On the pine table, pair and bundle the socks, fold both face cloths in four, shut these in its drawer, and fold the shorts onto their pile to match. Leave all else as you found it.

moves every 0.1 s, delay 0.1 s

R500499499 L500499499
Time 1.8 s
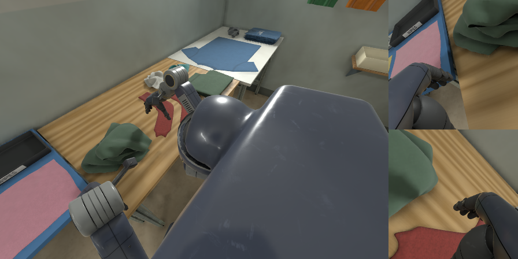C550 R456615369500600500408500539096t515488623i521606624m504606625r487607622l472604602e525616328 L432622277500600500592500461096t515512623i521394624m504394625r487393622l472396602e487623219 E433550

R501498499 L501498499
R501494499e500495500 L501494499e500495500
R501488499e500489499 L501489499e500489499
R500483498e500483499 L500484498e500483499
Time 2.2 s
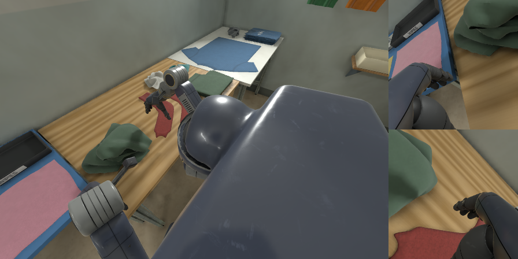C550 R456614369500600500408500539096t515488623i521606624m504606625r487607622l472604602e525617328 L432621277500600500592500461096t515512623i521394624m504394625r487393622l472396602e487624219 E433550

R500479498e500480500 L500479498e500480501
R500474499e500477503 L501475499e500478504
R501474499e500477504 L501474499e501478504
R501477499e500479501 L500477499e501479502
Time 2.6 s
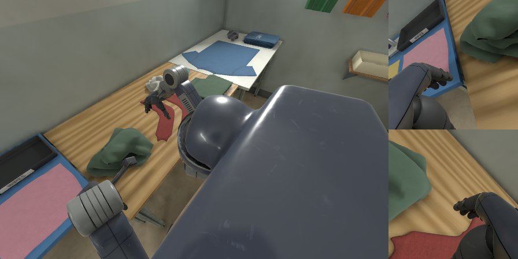C550 R456613369500600500408500539096t515488623i521606624m504606625r487607622l472604602e525617329 L432620277500600500592500461096t515512623i521394624m504394625r487393622l472396602e487624220 E433550

R500479499e500480500 L500480499e500480500
R500479499e500480500 L500480499e500480500
R501479499e500480500 L500479499e500480500
R501478498e500480500 L500479499e500479501
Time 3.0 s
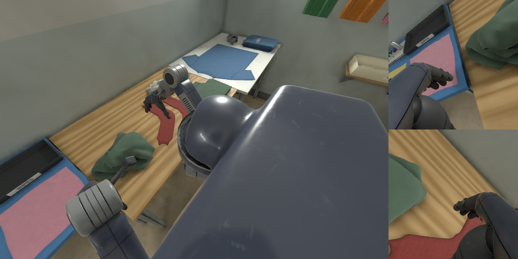C550 R456613369500600500408500539096t515488623i521606624m504606625r487607622l472604602e525615329 L432620277500600500592500461096t515512623i521394624m504394625r487393622l472396602e487622220 E433550

R500480498e500481499 L501480499e500480499
R500480499e500480499 L501480498e500480499
R501479499e500480500 L501480498e500480500
R501478499e500480501 L500479499e500480501
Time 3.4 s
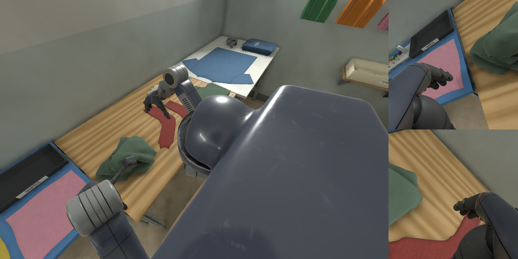C550 R456613369500600500408500539096t515488623i521606624m504606625r487607622l472604602e525617329 L432620277500600500592500461096t515512623i521394624m504394625r487393622l472396602e487624220 E433550

R500479499e500480500 L500480499e500480501
R500481499e500481499 L500481499e500480499
R501479498e500480500 L501479499e500480500
R501479498e500480500 L501479498e500480500
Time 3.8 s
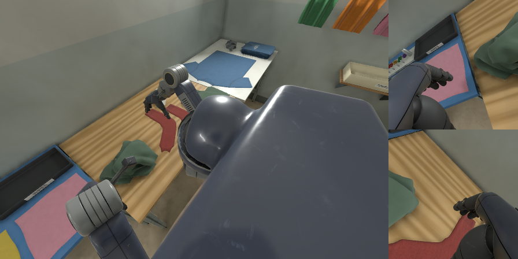C550 R456613369500600500408500539096t515488623i521606624m504606625r487607622l472604602e525617329 L432620277500600500592500461096t515512623i521394624m504394625r487393622l472396602e487624220 E433550

R501479499e500480500 L500480498e501480500
R500480499e500480499 L500481499e500480499
R500483499e501482497 L501483499e499481497
R501489498e501486496 L501488498e500486496
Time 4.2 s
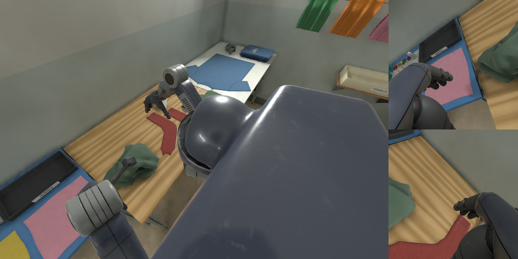C550 R456613369500600500408500539096t515488623i521606624m504606625r487607622l472604602e525617329 L432620277500600500592500461096t515512623i521394624m504394625r487393622l472396602e487624220 E433550

R501494498e500493498 Le500493498
L501498499
hold
hold
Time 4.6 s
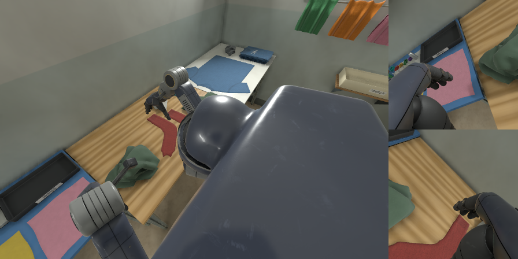C550 R456615369500600500408500539096t515488623i521606624m504606625r487607622l472604602e525616327 L432622277500600500592500461096t515512623i521394624m504394625r487393622l472396602e487623219 E433550

hold
hold
B499498500
B497493499
B495487497
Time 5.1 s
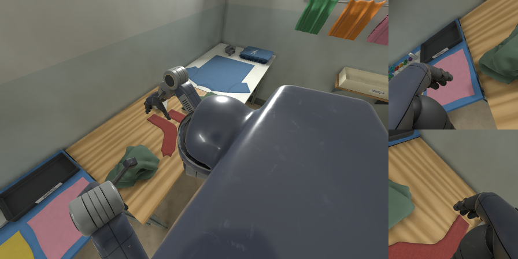C550 R456615369500600500408500539096t515488623i521606624m504606625r487607622l472604602e526616328 L432621277500600500592500461096t515512623i521394624m504394625r487393622l472396602e487623219 E433550

B492481496
B489474495
B486468494
B484463492
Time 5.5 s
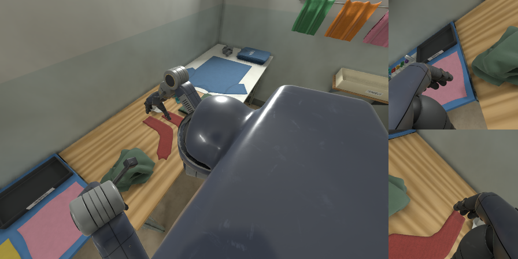C550 R457615369500600500408500539096t515488623i521606624m504606625r487607622l472604602e526616328 L432621278500600500592500461096t515512623i521394624m504394625r487393622l472396602e488623220 E433550

B483458491
B481453491
B479449490
B477446489
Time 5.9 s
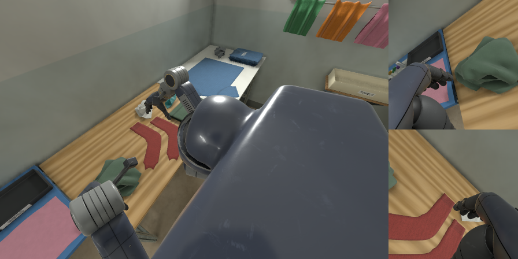C550 R457615369500600500408500539096t515488623i521606624m504606625r487607622l472604602e526616328 L432621278500600500592500461096t515512623i521394624m504394625r487393622l472396602e487623219 E433550

B476444489
B475442489
B475441488
B475440488
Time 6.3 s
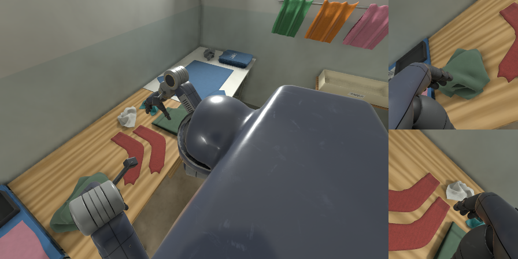C550 R457615369500600500408500539096t515488623i521606624m504606625r487607622l472604602e528616330 L432621277500600500592500461096t515512623i521394624m504394625r487393622l472396602e489623222 E433550

B475440488
B475441488
B476442488
B477445489
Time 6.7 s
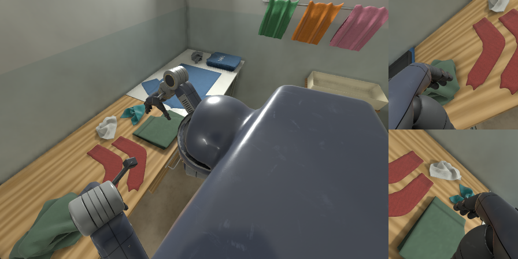C550 R456615368500600500408500539096t515488623i521606624m504606625r487607622l472604602e525616327 L432621277500600499592500461096t515512623i521394624m504394625r487393622l472396602e487623219 E433550

B478448490
B479451490
B481455491
B483461492
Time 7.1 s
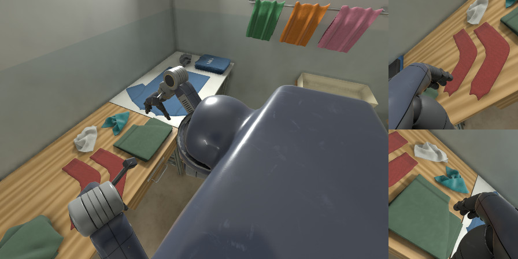C550 R456615368500600500408500539096t515488623i521606624m504606625r487607622l472604602e525616327 L432621277500600499592500461096t515512623i521394624m504394625r487393622l472396602e486623218 E433550

B486466493
B488471494
B490477496
B493483497
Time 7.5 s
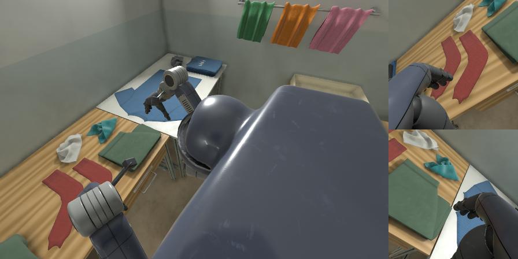C551 R456615368500600500408500539096t515488623i521606624m504606625r487607622l472604602e526616328 L431621277500600499592500461096t515512623i521394624m504394625r487393622l472396602e487623219 E433550

B496490498
hold
hold
hold
